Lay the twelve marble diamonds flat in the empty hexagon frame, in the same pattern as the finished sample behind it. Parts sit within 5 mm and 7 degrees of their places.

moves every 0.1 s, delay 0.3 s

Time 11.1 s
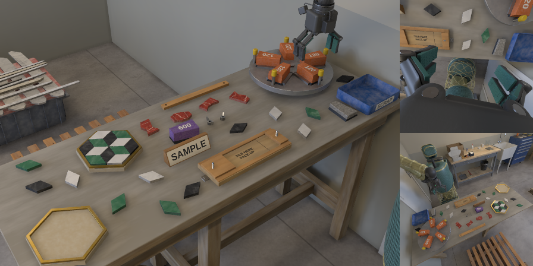C538 R596681584500600500592500538112e710605553

hold
R500501501
R502503507500502500500
R505508517499506500500
R508513528498510500500e498503505
R512518539497513500500e497504505
R516522548497516500500e497506508
R522526556498518500500e498507510
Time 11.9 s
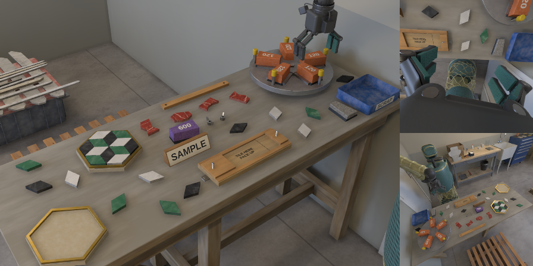C538 R597683587500600500594501534112e711605554

R528529562498521500500e498507511
R534529564499522499500e498508511
R540529566500523499500e498508511
R545529566501523499500e498508510
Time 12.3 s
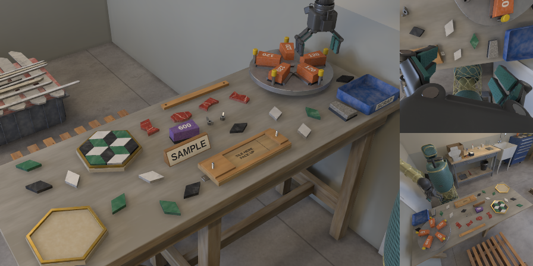C538 R604692608499600495599502511112e710608558

R549527563502523499500e498508509
R550523557503522498500e499507509
R548519550503519498500e499506508
R545516544503517498500e498505506
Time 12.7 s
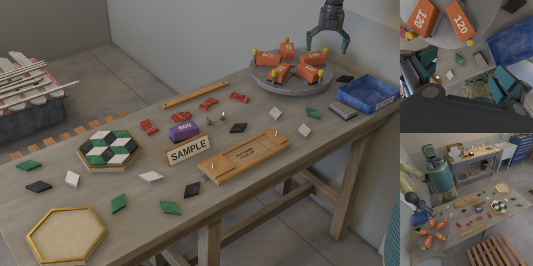C538 R625707640498600494596501473112e709613565

R539513535503514498500e498504505
R530508526503510498500e498503503
R521505517503507499500e498502501
R510502508e499500500
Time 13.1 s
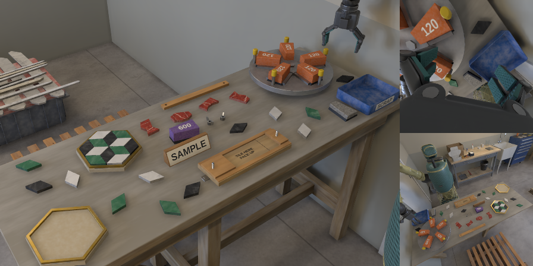C538 R644714659499600497586500449112e709616568

R503500502501501499500
hold
hold
hold
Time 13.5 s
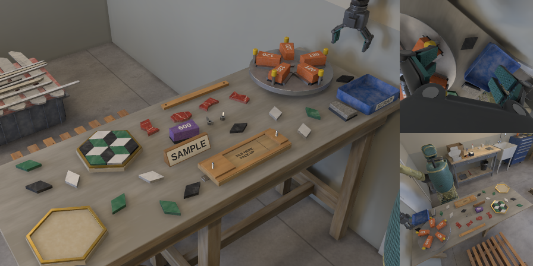C538 R653717667499600500580500440112e709617569

R501506501500500500460
R502513502500500500460
R505520506500500500460
R508525510500500500464
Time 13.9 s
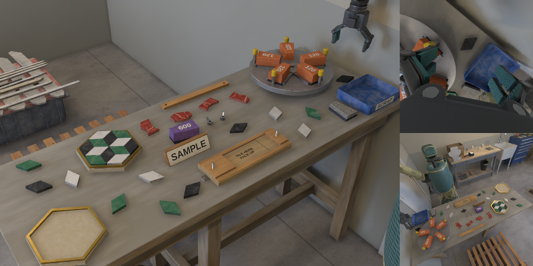C538 R654717667500600500580500439112e708616569

R507530509
R504532505
R501526501e501510510
R500518500e502507507
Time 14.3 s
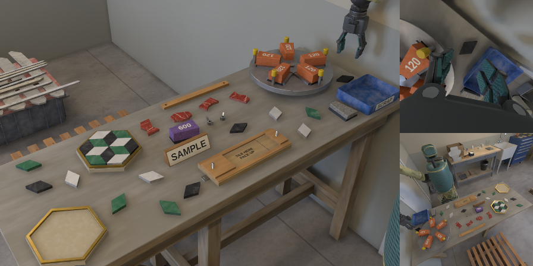C538 R656725669500600500580500439064e708620573

R500509500e500503503
Re500501500
hold
hold
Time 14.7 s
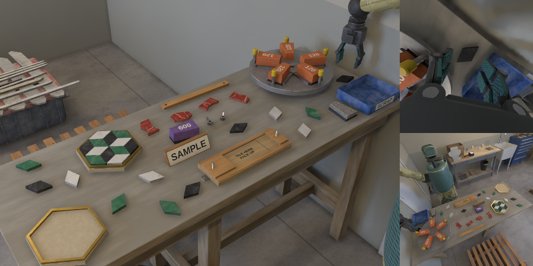C538 R657737671500600500580500439064e708624577

hold
hold
R503506499500508500489
R506515498500514500500
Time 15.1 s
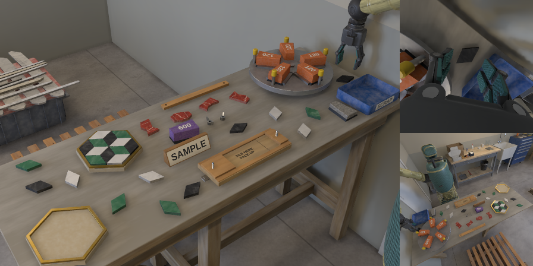C538 R657738671500600500580500439064e708625577

R504524498500510500500
R502530499
R500527500
R500519500
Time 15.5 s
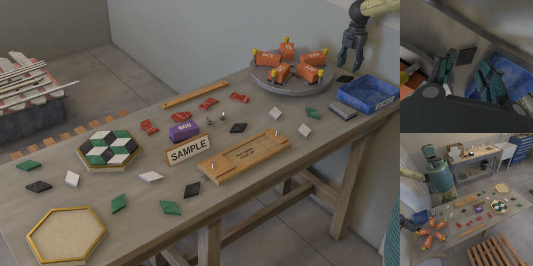C538 R658742670500600500571500430053e707625577

R500510499
R500505499
hold
hold
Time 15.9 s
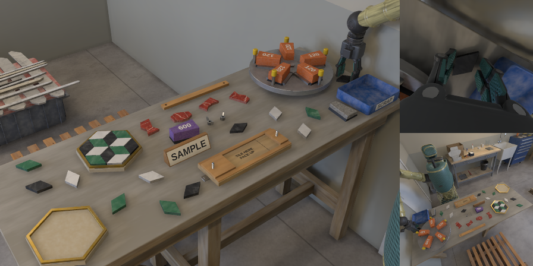C538 R659753670500600500570500429053e704629581

R499499500500500500483
hold
hold
hold
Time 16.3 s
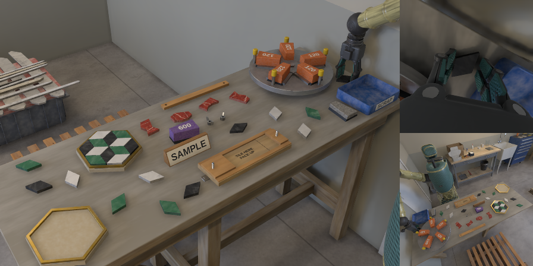C538 R659754670500600500571500429053e704629581

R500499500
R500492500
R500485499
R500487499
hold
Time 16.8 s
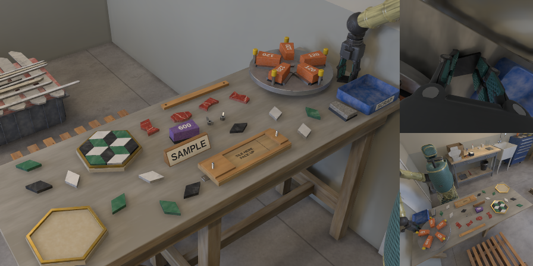C538 R658753670500600500571500429041e704630581

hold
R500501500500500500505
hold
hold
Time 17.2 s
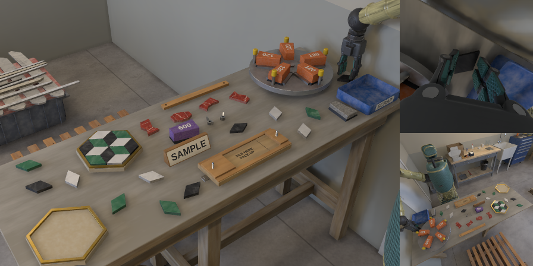C538 R659749670500600500571500429042e704628580

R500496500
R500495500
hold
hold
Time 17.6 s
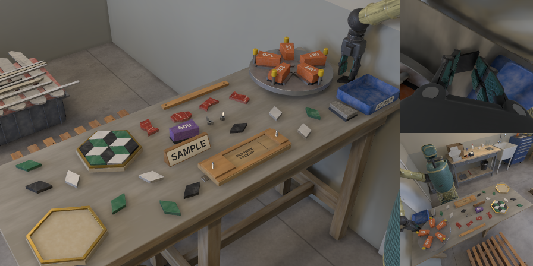C538 R659749670500600500571500429036e704628580

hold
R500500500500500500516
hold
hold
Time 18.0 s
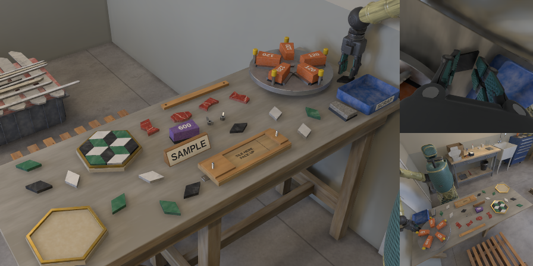C538 R659748670500600500571500429037e705627579

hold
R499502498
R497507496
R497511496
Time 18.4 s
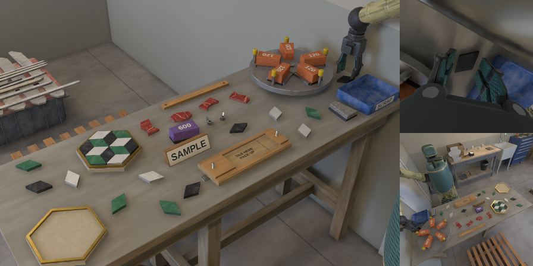C538 R659748670500600500571500429053e705627579

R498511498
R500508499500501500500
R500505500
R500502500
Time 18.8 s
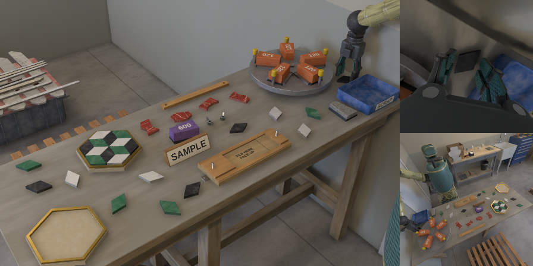C538 R658752669500600500571500429053e704628580

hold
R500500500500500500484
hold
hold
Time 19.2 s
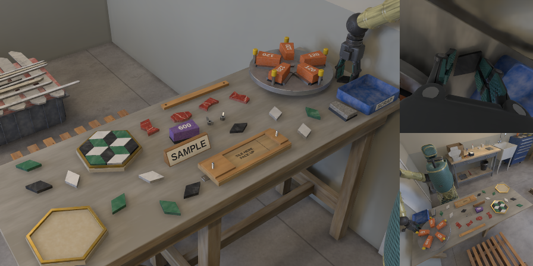C538 R658754669500600500570500428053e703629580

hold
R500498499
R500491499
R500485500
R499488500
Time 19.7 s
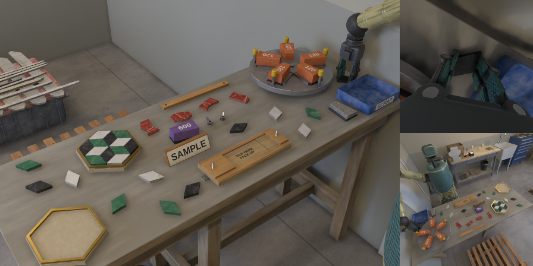C538 R658754669500600500570500428041e703629581

hold
hold
hold
R500490499
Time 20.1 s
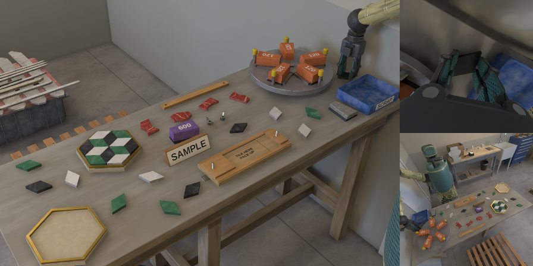C538 R658749669500600500570500428041e703627579

R500479499
R499467499
R497458499e507486488
R495453499
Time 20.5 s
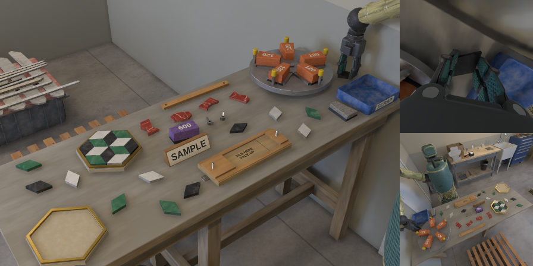C538 R658747669500600500570500428041e703627578

R492451498500499500500
R485451496
R478454495
R468468492500498500500
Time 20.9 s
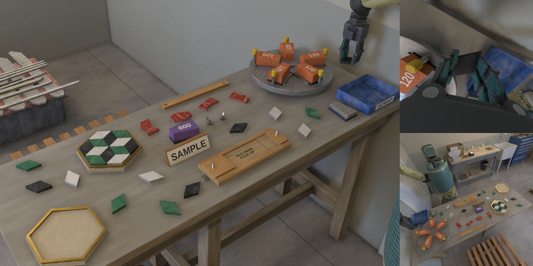C538 R656729669500600500570500429041e706620573

R458482490500495500500e480501495
R452492488500494500500e477505499
R450498487500494500500e474507500
R451500487500495500500
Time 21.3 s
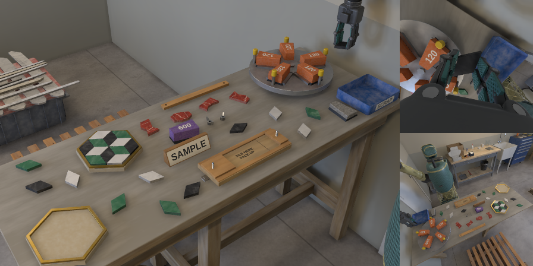C538 R642711666500600500573500432041e699616566

R451501488500495500500
R453500488500494501500
R456501489500494501500
R469505492500495501500
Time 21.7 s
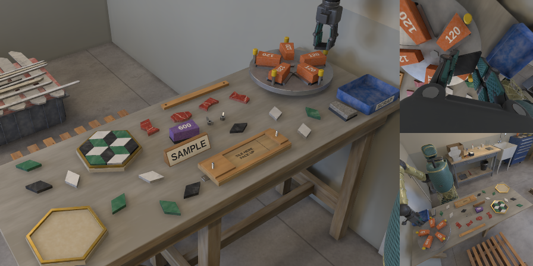C538 R623711661501600500578500437041e690619566

R482510495500496500500
R493508498
hold
hold
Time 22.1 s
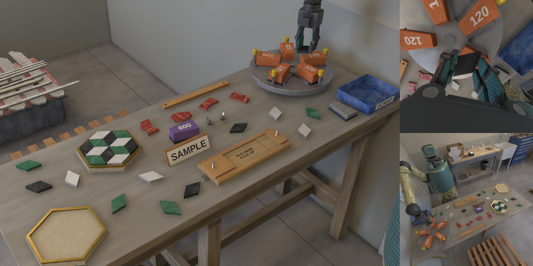C538 R606712657500600500583500444041e679623566

hold
hold
B500500505
B500500515
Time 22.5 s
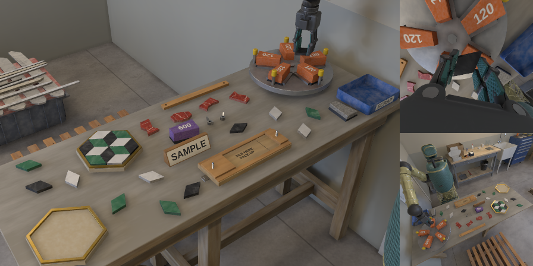C538 R605714657500600500583500445041e677624566

B500500526
R498499499500500500500 B500500535
R498499499 B500500544
B500500553
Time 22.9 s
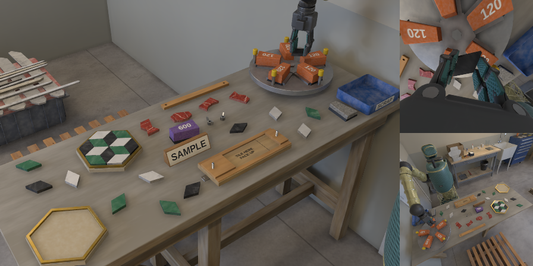C538 R599714655500600500585500447041e675624566

R499500499 B500500561
R498500499 B500500567
B500500571
B500500576
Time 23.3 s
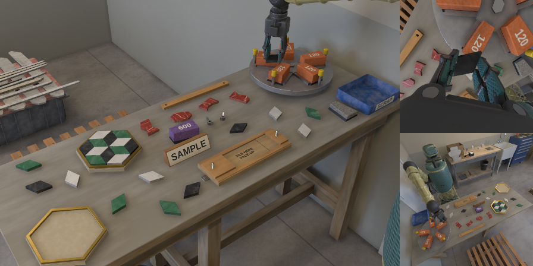C538 R570714641500600500592500460041e659624565

R500499499 B500500578
B500500579
B500500579
B500500577
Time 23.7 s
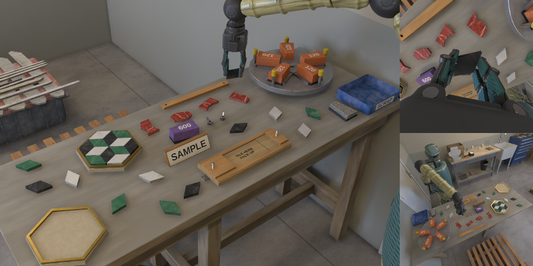C538 R529714612500600500598500481041e634624558

B500500573
B500500568
B500500562
B500500555
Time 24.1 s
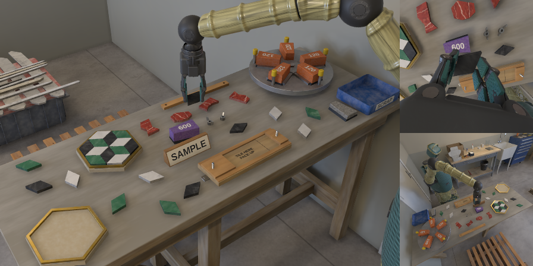C538 R494714572500600500600500505041e609624544

B500500547
R501500501 B500500538
B500500528
R501499502 B500500518
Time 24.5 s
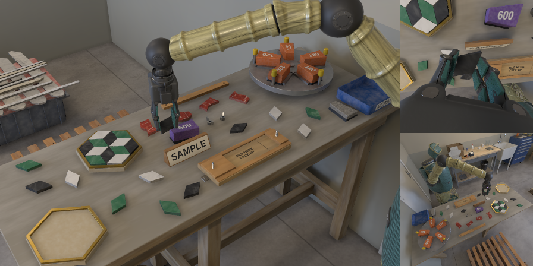C538 R474714536500600500597500523041e591624529

R501499502 B501500508
B506500503
B516500503
B529500506
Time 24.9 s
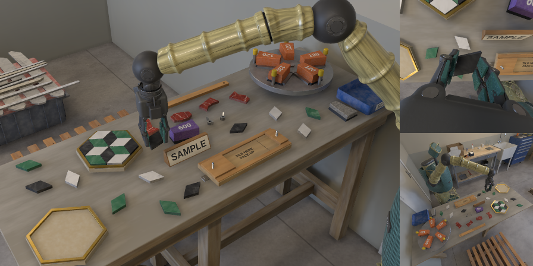C538 R468714521500600500595500531041e584624521

R498502500 B541500510
B549501512
B555501514
B558501513
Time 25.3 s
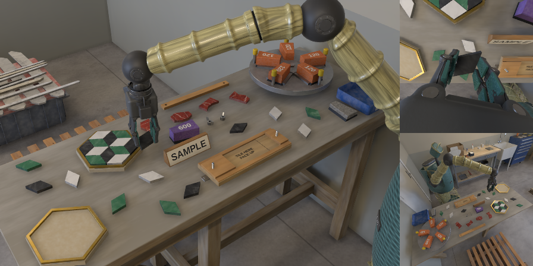C538 R459713521500600500595500532041e577624522

B558501513
B555501513
B549501511
B539500509
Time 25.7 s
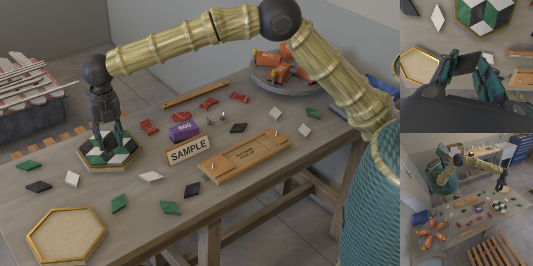C538 R432714517500600500593500536041e551624524

B528500506
B515500504
hold
hold
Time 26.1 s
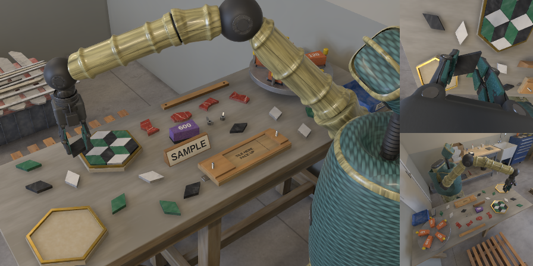C538 R409714515500600500592500539041e525624525

hold
hold
hold
hold
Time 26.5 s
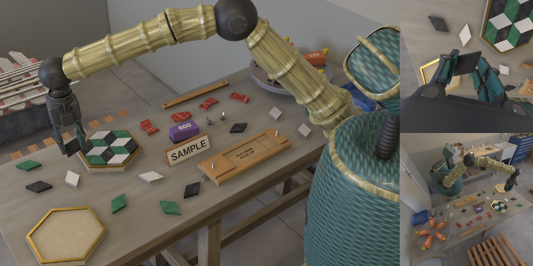C538 R409713514500600500592500539041e524624525

hold
hold
hold
R498504493500499500500
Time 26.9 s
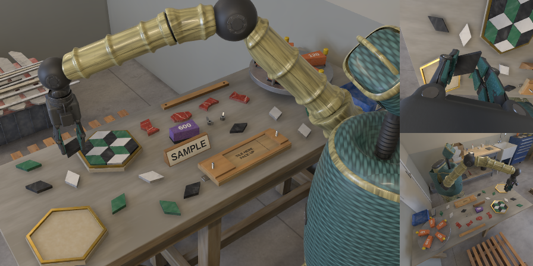C538 R409713514500600500592500539041e524624525

R496510486500498500500
R493517476500497500500
R491520468500496500500
R489520462500496500500
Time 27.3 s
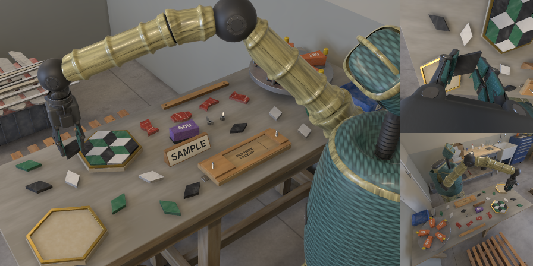C538 R408715512500600500592500540041e523624524

R487516457500496501500
R487511455500496501500
R487506453500496500500
R487505453500496500500e485522477
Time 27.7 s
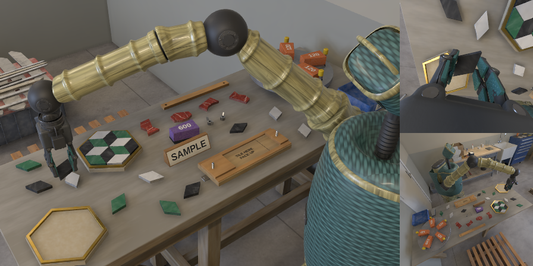C538 R403723498500600500589500545041e518630517

R486506453499496500500
R486510456499496501500
R488516457500495501500
R490524464500496500500e484531488
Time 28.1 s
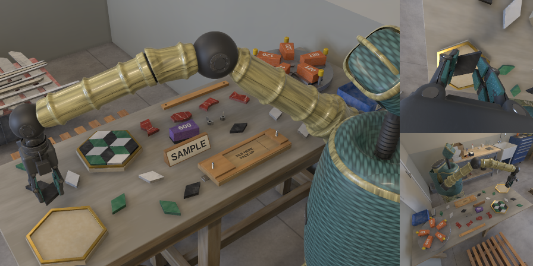C538 R397726477500600500586499551041e511640505

R492529474500496500500e485529496
R495528487499497501500
R499521494499498501500
R501511498
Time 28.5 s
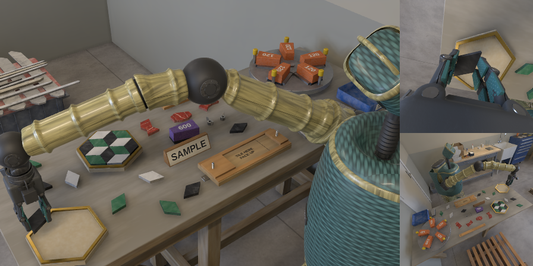C538 R391735460500600501583499556041e504652496

R500503500500499500500
hold
hold
hold
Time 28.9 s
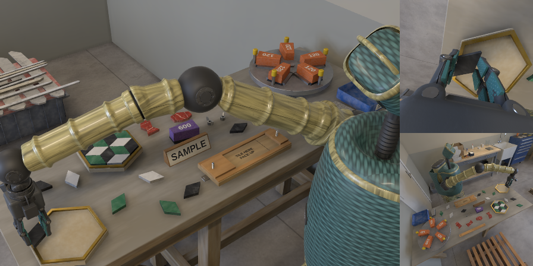C538 R390743458500600500581500559041e501658496

hold
R499502510500501500500
R498504519
R498505515
R499507505
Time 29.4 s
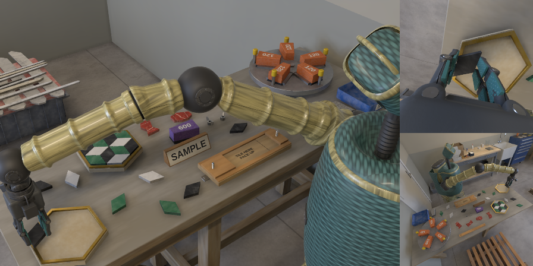C538 R390743458500600500581500559041e501658496

R500509499
R501509499
R500507500
R499504500
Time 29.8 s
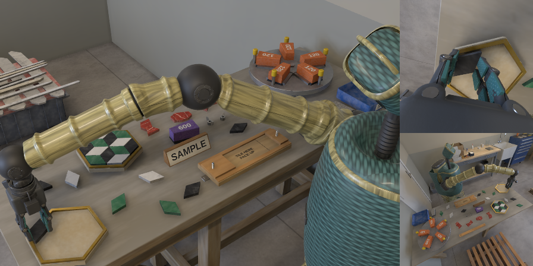C538 R390746463500600500581500558041e501658499

R499502499
hold
R500500500
hold
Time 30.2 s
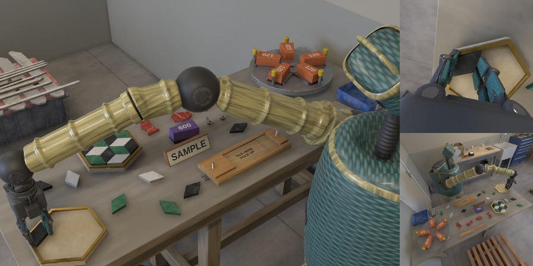C538 R389749463500600500581500558041e500660498

hold
hold
R500499500500500500510
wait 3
R501495500
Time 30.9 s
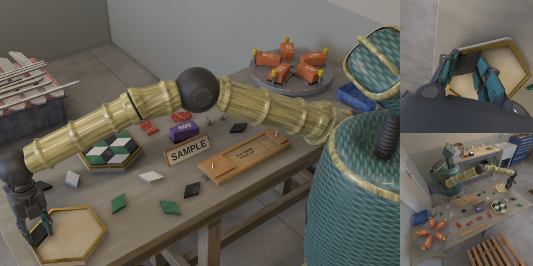C538 R389749463500600500581500558042e500660498

R502485501
R510477507500502500500
R523475516500505500500
R534479525500507500513
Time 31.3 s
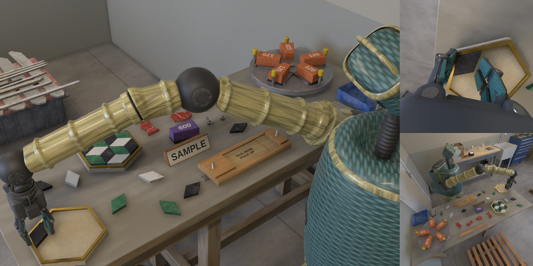C538 R389748463500600500581500558052e500660498

R541486530500508500500e529451523
R545493531500509499500e531455523
R546497532500509499500e531459520
R546499532500509499500e531463518
